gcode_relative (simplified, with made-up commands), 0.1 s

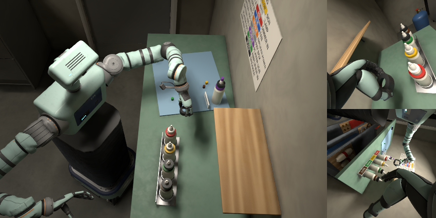R 406 -377 247, 84 9 -53, -10 99 0, 81, tips 13 -10 103, 18 89 104, 3 90 105. L 517 218 259, -1 0 -100, -90 43 1, 37, tips 13 -12 104, 20 -62 105, 6 -62 105. Base. Camera 791 -420 1306, -29 47 -83, 85 53 0

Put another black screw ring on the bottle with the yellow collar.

T2 G91 G1 X3.0 Y-23.5 Z2.1 A0.1 B-0.2 C1.4 S22.1
